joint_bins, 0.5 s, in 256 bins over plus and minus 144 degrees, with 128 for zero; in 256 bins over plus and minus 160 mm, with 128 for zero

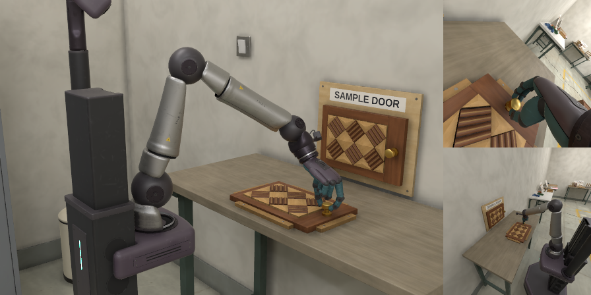R joints 22 18 -6 104 -40 40 78, 460 -289 852, 1 2 -100, 21 -98 -1, 22, tips 15 29 124, 24 66 125, 6 66 125, -11 43 56, -22 42 51. Torso joints 494. Base. Camera -620 -1150 1377, 61 75 -26, 78 -63 0

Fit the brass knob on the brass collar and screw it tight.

125 135 126 119 134 145 143 20 129 124 129 128 132 130 128 130 130 128 128 128 128 128 128 128 128 128 128
